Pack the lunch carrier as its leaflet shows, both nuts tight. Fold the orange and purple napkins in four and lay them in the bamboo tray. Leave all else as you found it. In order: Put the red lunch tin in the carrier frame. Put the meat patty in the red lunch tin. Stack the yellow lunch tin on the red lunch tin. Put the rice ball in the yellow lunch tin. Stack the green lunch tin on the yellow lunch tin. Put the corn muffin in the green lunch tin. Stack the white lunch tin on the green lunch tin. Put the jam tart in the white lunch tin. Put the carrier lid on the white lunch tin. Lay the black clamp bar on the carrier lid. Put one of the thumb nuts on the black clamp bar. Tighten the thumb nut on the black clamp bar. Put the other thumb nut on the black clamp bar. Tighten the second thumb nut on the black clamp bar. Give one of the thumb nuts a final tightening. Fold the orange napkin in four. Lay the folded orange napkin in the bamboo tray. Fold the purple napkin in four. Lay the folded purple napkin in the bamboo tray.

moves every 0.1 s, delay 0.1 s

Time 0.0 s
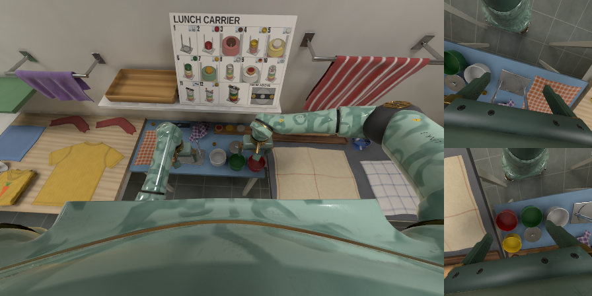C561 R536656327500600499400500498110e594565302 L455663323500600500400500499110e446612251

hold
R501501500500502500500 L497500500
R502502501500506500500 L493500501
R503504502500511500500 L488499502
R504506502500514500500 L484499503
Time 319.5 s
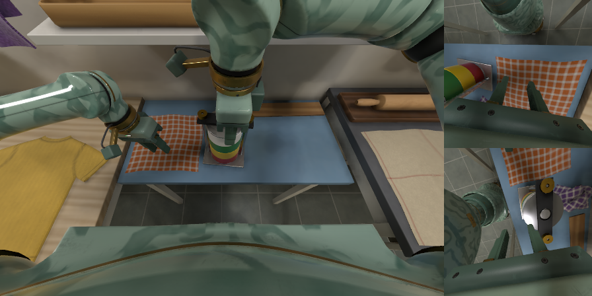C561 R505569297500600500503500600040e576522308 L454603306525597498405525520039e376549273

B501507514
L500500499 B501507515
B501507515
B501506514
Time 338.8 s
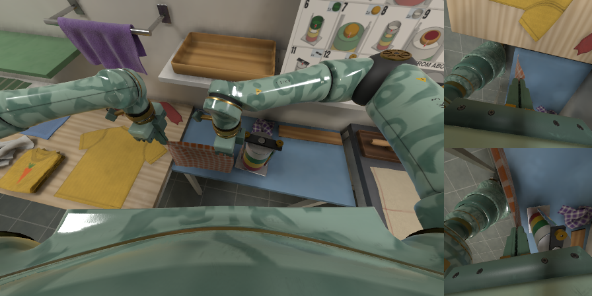C561 R507610306509600498521500598002e574546312 L451611318509600498521500598002e382551285

hold
hold
hold
hold
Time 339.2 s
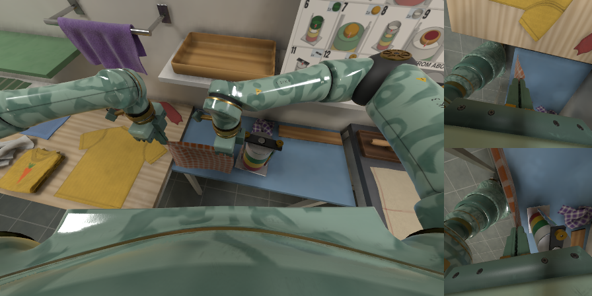C561 R507610306509600498521500598002e574546312 L451611318509600498521500598002e382551285

hold
hold
R500502500501500499500 L500501501
R500504500502500498500 L500504502
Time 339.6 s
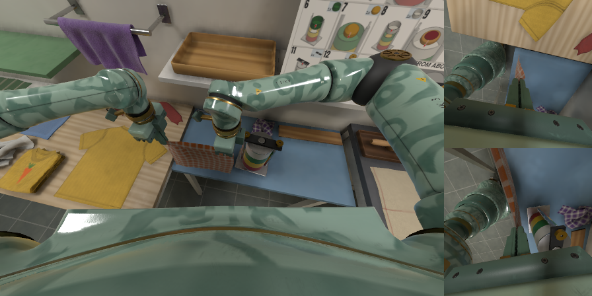C561 R507610306509600498521500598002e574546312 L451611318509600498521500598002e382551285

R501507502502500497500 L500507504501501500500
R502510505503500496500 L501509506503501500500
R502512508504500495500 L502510508504500500500
R502512510505500495500 L502511510504500500500
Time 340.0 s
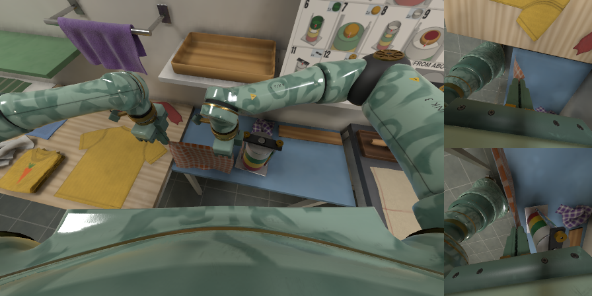C561 R507614307513599501521496598002e571546313 L451614320509600500522498598002e383552285

R502512512505500495500 L502512512505500499500
R503511512505499495500 L502512512506499499500
R502511512505499495500 L502512512506499500500
R502512512505500495500 L502512512505500500500
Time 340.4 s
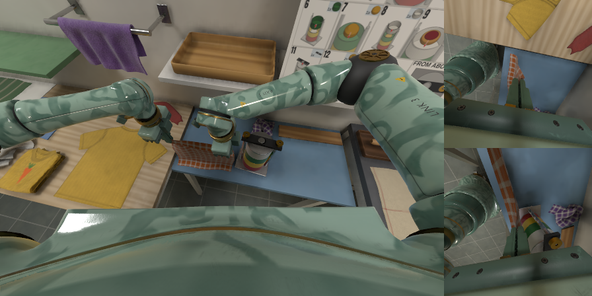C561 R508619312521597508520487597002e566546313 L452619325509599507521491597002e384556285

R503512511505500495500 L502512512505500500500
R503511511505500495500 L502512512505500500500
R502512512505500494500 L502512512505500500500
R502512512505500494500 L502511512505500500500
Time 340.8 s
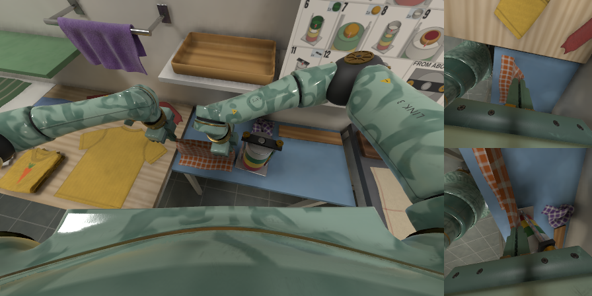C561 R509625318528595516519479596002e561547313 L453625331509599514521484597002e386560285

R502511512504499496500 L502511512505499500500
R503511512503499497500 L502511512505500500500
R503511512502500497500 L502511512505500500500
R502511512502500498500 L502511513
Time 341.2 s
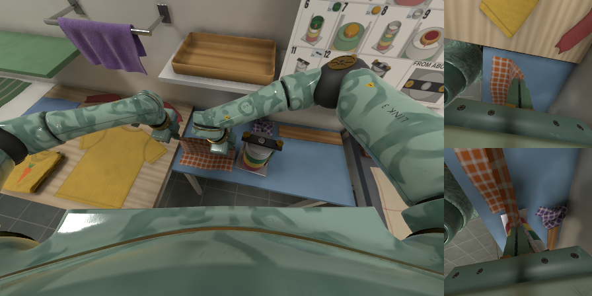C561 R510630323535591521516472595002e557549313 L454630336509597521521477595002e389564286

R502511512 L502511512503500500500
R503511512501500499500 L502511512503500500500
R503510512501500499500 L502511512503499501500
R503510511501500499500 L502511512503499501500
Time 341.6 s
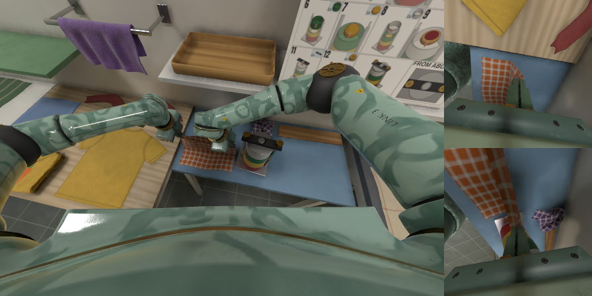C561 R511635329537590523516470594002e555552312 L455636342509596525520473594002e392567287

R503511511501500498500 L502511512503500500500e507503504
R503511512 L502511512503500500500
R502511512501500499500 L502511513503500501500
R503511511501500499500 L502510512503500501500
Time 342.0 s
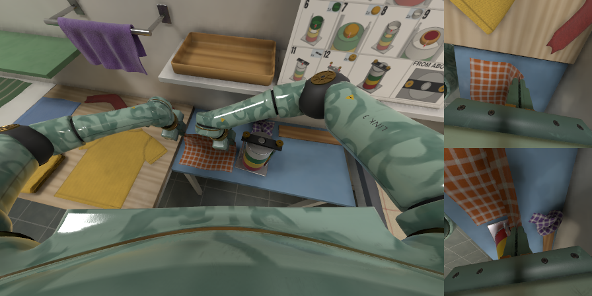C561 R512640334539589524515469594002e553555311 L456641347509595529520469593002e395569289

R503508509501500499500 L501508509
R501505506501500499500 L501506506502500500500
R501502503
hold
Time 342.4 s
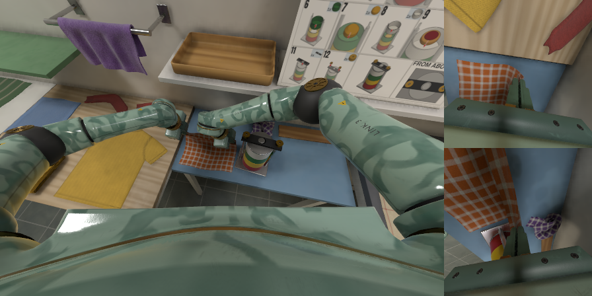C561 R513644338540588525515467593002e551558310 L457645351508594532520467592002e399571290

hold
hold
R500501496499500500500 L499501497499499501500
R499503493498500500500 L499502493498499501500
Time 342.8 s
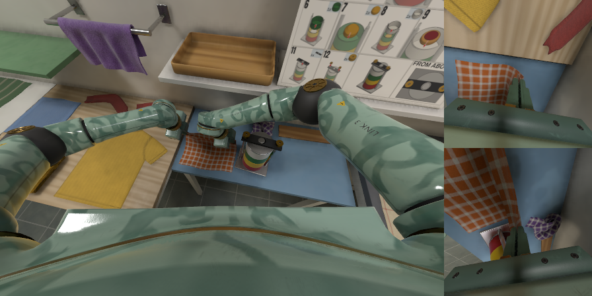C561 R513644339540588525515467593002e551558310 L457645352508594532520467592002e399572290

R500505490497501500500 L499503489496498501500
R500506488496501500500 L498505486495498501500
R499508487496500500500 L499507486495499501500
R499509487496500501500 L498508486495499501500
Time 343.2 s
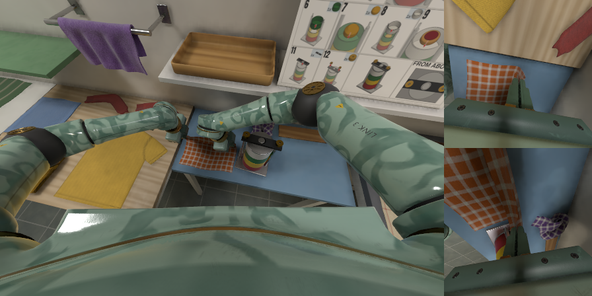C561 R512647334540590520515472595002e551559310 L456647347506596527518472594002e398572289

R499509488496501502500e505510497 L499508487495499501500
R500509489496501503500 L499508487495499502500
R500510488495501502500 L499508487495499502500
R499509489495501502500 L499509487495500501500
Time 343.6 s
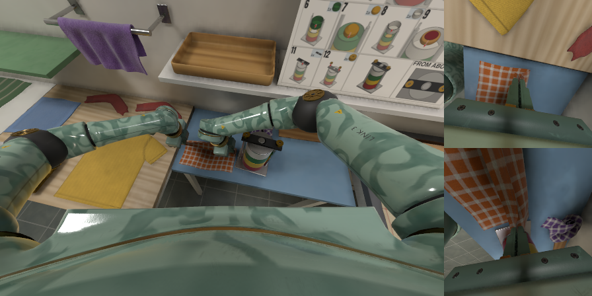C561 R512651329537592514517479596002e552563308 L456651341504598519517480596002e399573289

R499509490496500504500 L498509488495500501500
R500510491496500505500 L499509490495499501500
R500510492495500505500 L500509491495499501500
R500510492495500505500 L499510492496499501500
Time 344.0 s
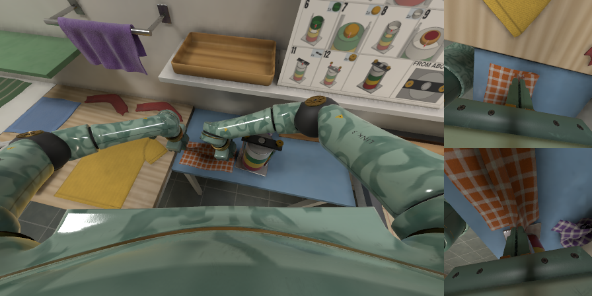C561 R512656325532595507519487597002e555567307 L456655336503599512516488598002e400574289

R500509492496500505500 L499510492496499501500
R499510492496500505500 L499509491496500502500
R500509493496500505500 L499508492496500502500
R500507495497500504500 L499508494496500501500
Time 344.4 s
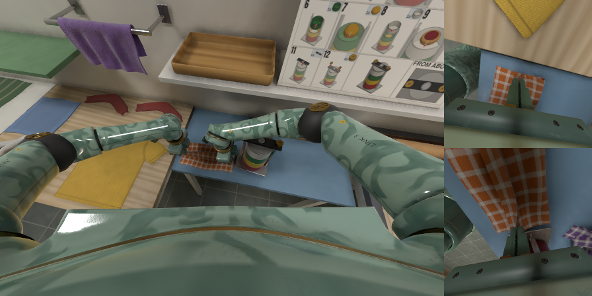C561 R511660322524597500519495598002e558570306 L455660333500600506516494599002e401576289

R500506496498500503500 L500507495497500500500
R500506497 L500506496
R499505497499500501500 L499505497499500500500
R499505497499500502500 L499505498498500501500
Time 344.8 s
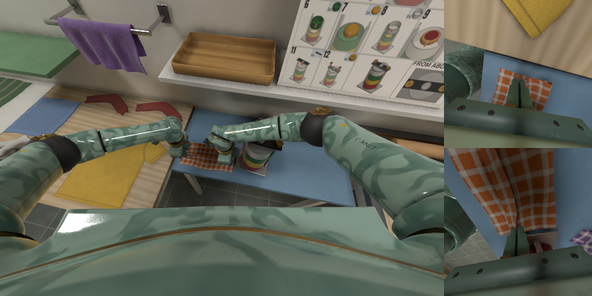C561 R511663320521598498520498598002e560573305 L455663331500600502516498599002e403578289

R500504497499500502500 L500504498
R501503498 L500502498
R500501499 L500501499
hold
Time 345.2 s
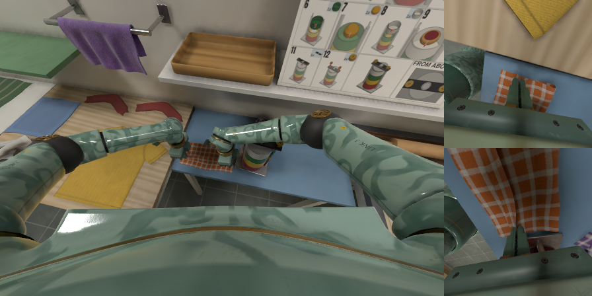C561 R511665319519598497520500598002e561574304 L455665330500600500516500599002e404578289

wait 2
R500500499 L500500499
R500501498 L500501498
R500502498 L499502497
R500502498 L499502498
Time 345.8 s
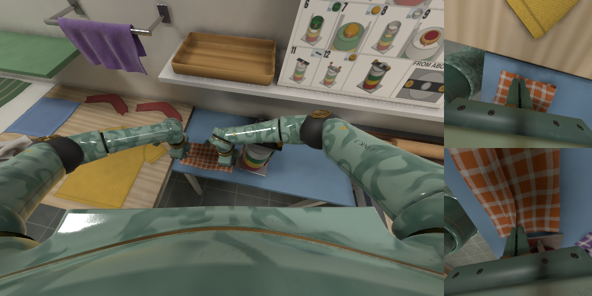C561 R511665319519598497520500598002e561574304 L455665330500600500516500599002e404579288

L500501499
hold
hold
hold
R500501498499500500540 L500500498500500500540
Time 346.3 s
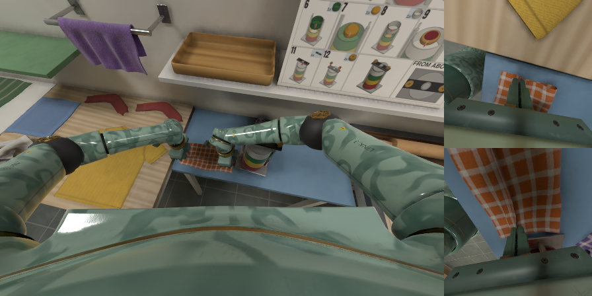C561 R511665318519598497520500598002e561575304 L455666329499600500516500599002e404579288

R500501496499500500540 L499500497500500500540
R500501495500500500533 L499500496499500500536
R500500496 L500500496
L500500498500500500500
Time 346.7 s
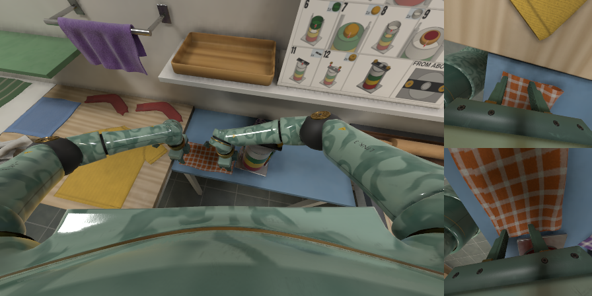C561 R511666317518598496520500598042e561575304 L455666328500600500516500599042e403579288

hold
hold
R500498500 L500497499
R499494500 L500494499
R498490500 L500490500
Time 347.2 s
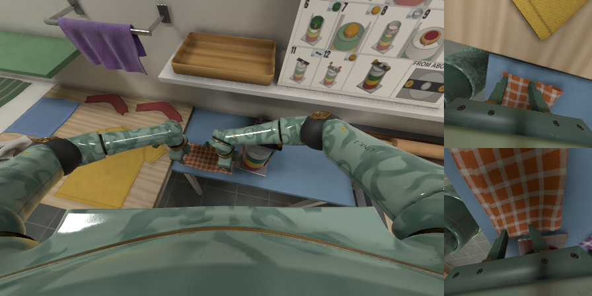C561 R511665317518598496520500598043e561575304 L455665328500600500516500599042e403579288

R498488499 L500488500
R497488499501501500500 L501487502500501500500
R495489498502504500500 L502488504500503500500
R493492498505508502500 L504491506499508499500
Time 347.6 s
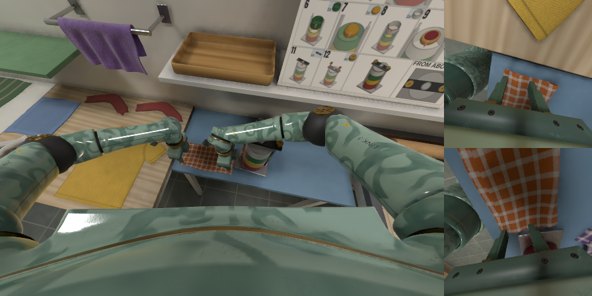C561 R510661317518598497520499598043e562572305 L455660328500600500516500599042e401577288

R492495498507512503500 L505494507498513498500
R492497497508514503500 L506495508497515498500
R491497496508514503500 L506496509497516499500
R490497496508514503500e496499501 L506498510498516499500
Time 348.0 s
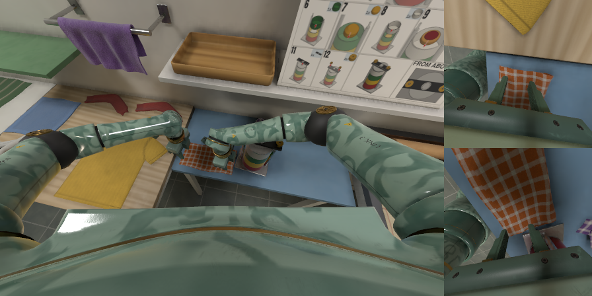C561 R506658316515599503536491593043e563572305 L457657331501600497533502594042e403575291

R490497496508514503500e493495503 L507498510498516498500
R490497497508514503500e492494503 L506497511498516498500
R490497497508513503500e491494502 L507497511498516499500
R491498497508513503500e489495502 L507497510498516499500
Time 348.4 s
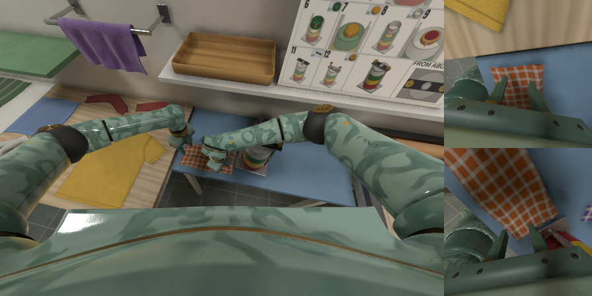C561 R502657314512599512554484583043e560571306 L459657335502600493553504585042e408575294

R491498497508514503500e488495502 L507497509498516498500
R491498498508514503500e486495502 L507498508498516498500
R491499499508514503500e486495501 L507498507498516499500
R491500499506514504500e487496500 L508499506498516499500
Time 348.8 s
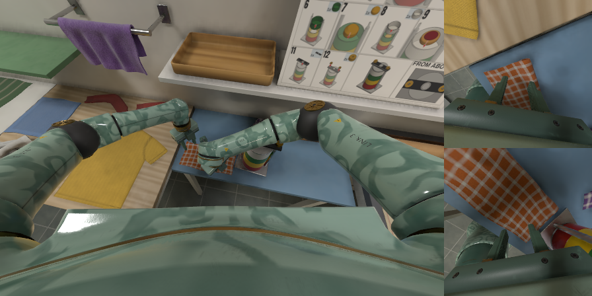C561 R498656313511597523572476565043e555569306 L462656340503599489574506566042e414575297

R490500500504515505500e489497500 L511500505498515498500
R490500501502515505500e491498500 L513500503499515498500
R490500501502515505500e493501499 L514501502499516498500
R490501502502515506500e494502498 L515502500499516498500
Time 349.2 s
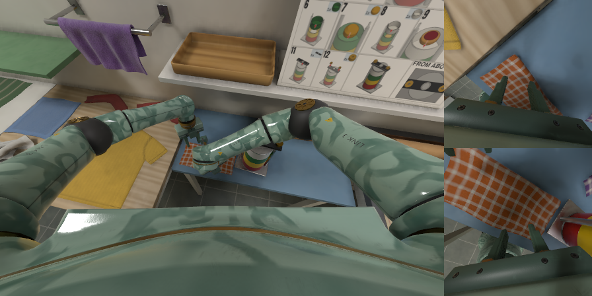C561 R494656313511596527585477547043e550567306 L466656342502599485587506549042e421575299

R490502502502515506500e493501498 L516502498500516499500
R490502503502515506500e494503497 L516502498500515499500
R489502504502515506500e496506496 L516503498499515498500
R489502504501515506500e495504497 L516503498499515498500
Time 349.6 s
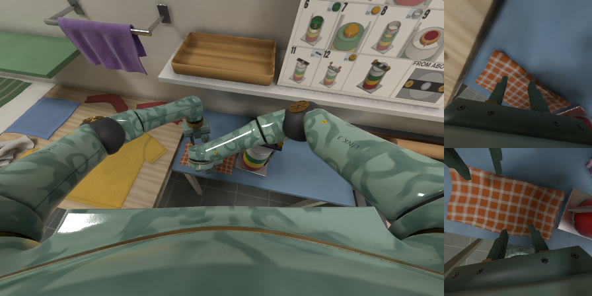C561 R489657315508596527596485523043e547568305 L474657342500599484597504523042e429576300

R490502503501515506500e493501498 L515502498499515498500
R490501504502515506500e494503497 L515502499499515498500
R490501504502515506500e495506496 L515502499499515498500
R492502502502512505500e495504497 L513502498500512499500
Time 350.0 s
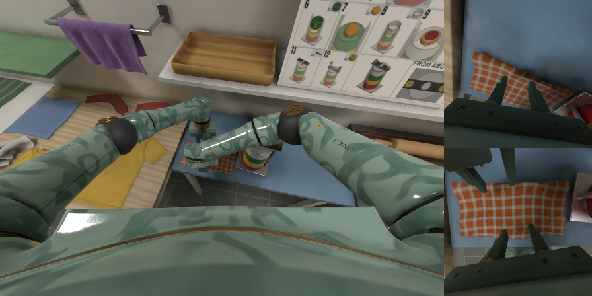C561 R485658316506596527600493502043e544570304 L480658342499598482600502503042e437577301

R495501501501508503500e496501498 L509501499500508500500
R497500501e498500499 L504500499500504500500
Re499499500
hold
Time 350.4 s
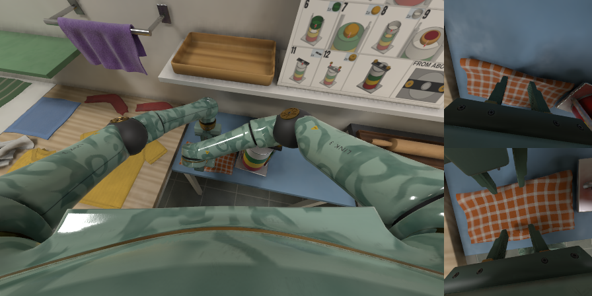C561 R481659317505596528599499486043e542571303 L485658341497598481599500486042e442577301

R500499500501500501500
hold
R501500499500500500500
hold
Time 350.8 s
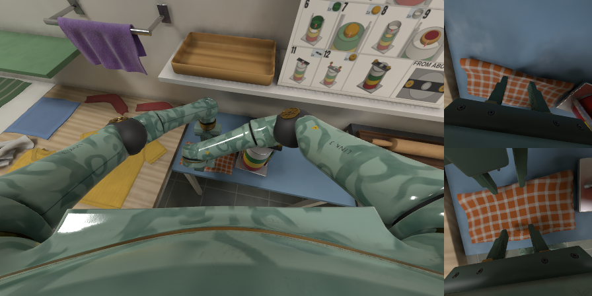C561 R481659317504596529599500486043e543571303 L485658341497598482599500486042e442577301

hold
R500501499 L501501500
R500503499 L501504499500501500500
R500506498500501500500 L502506498
R501507498 L502507498500501500500
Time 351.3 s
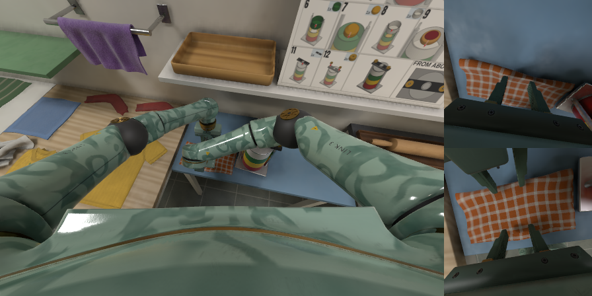C561 R482659317504596529599500486043e542571303 L485659341497598481599500486042e442577301

R501508498 L502508498
R501508498500501500500 L502508498499501499500
R500506498 L501507499
R500504499 L501505500
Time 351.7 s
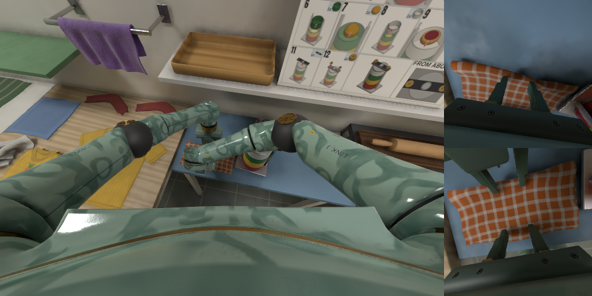C561 R482663316505596529599500484043e542574301 L486663340497598481599500484042e446579299

R500504500 L501504500
R500504500 L500504500
R500503499 L499503500
L500503499
